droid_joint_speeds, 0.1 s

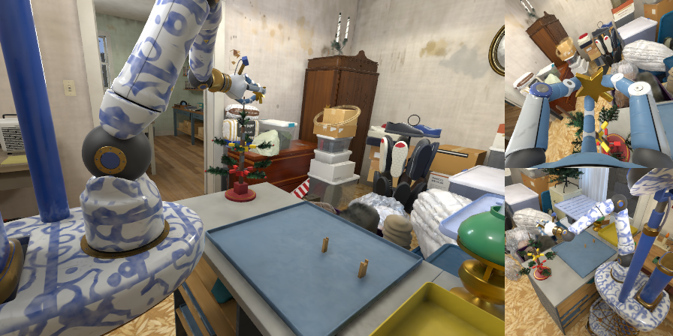R joints 22 24 76 120 51 -60 92, 574 284 459, 98 17 -14, -2 -54 -84, 32, tips 0 -21 146, 25 14 146, -18 12 145. Torso joints 579. Base. Camera 0 -496 456, 57 77 -29, 81 -58 5

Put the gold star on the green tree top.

[-1.04, 0.37, -0.26, -0.66, 0.19, -1.14, 0.47, 0.88, 0.000, 0.000, 0.000, 0.000, 0.000, 0.000, 0.000, 0.000, 0.000, 0.000, 0.000, 0.000, 0.00]
